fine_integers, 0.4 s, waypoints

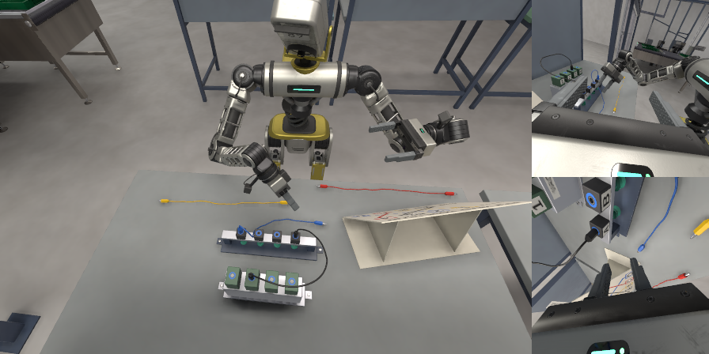R 481 -19 158, 33 59 -74, -74 -32 -59, 35. L 365 223 336, 20 -98 -7, -98 -20 -1, 110. Base. Camera 885 -36 842, -59 -10 -80, -10 99 -5
48125,-1932,15754,-20904,11769,27,3458,36540,22255,33555,14090,-11632,13266,11000,0,0,0

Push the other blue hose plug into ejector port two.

46957,4658,11267,-17691,17409,5494,3458,36517,22231,33551,14086,-11629,13266,11000,3,2,2
